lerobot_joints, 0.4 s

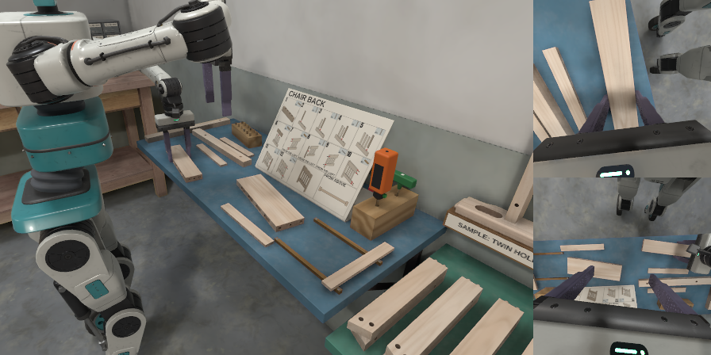R joints 105 31 -88 102 -75 97 -108, 427 -107 280, 0 0 -100, 0 100 0, 128. L joints 72 44 -100 118 -112 77 -11, 355 164 16, 0 0 -100, -100 -3 0, 58. Torso joints 401. Base. Camera 126 -999 563, 40 78 -49, 89 -45 1
{"right_j1.pos": 105.1, "right_j2.pos": 31.0, "right_j3.pos": -88.0, "right_j4.pos": 101.7, "right_j5.pos": -75.3, "right_j6.pos": 96.8, "right_j7.pos": -108.1, "right_grip.pos": 100, "left_j1.pos": 72.2, "left_j2.pos": 44.1, "left_j3.pos": -99.8, "left_j4.pos": 117.8, "left_j5.pos": -112.2, "left_j6.pos": 77.1, "left_j7.pos": -11.2, "left_grip.pos": 45, "t1.pos": 400.9, "forward.pos": 0.0, "left.pos": 0.0, "turn_left.pos": 0.0}

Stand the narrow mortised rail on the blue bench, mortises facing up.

{"right_j1.pos": 104.8, "right_j2.pos": 32.2, "right_j3.pos": -89.2, "right_j4.pos": 110.2, "right_j5.pos": -78.1, "right_j6.pos": 92.7, "right_j7.pos": -91.0, "right_grip.pos": 69, "left_j1.pos": 75.2, "left_j2.pos": 44.9, "left_j3.pos": -94.8, "left_j4.pos": 118.0, "left_j5.pos": -101.4, "left_j6.pos": 79.8, "left_j7.pos": -12.4, "left_grip.pos": 37, "t1.pos": 400.9, "forward.pos": 0.0, "left.pos": 0.0, "turn_left.pos": 0.0}
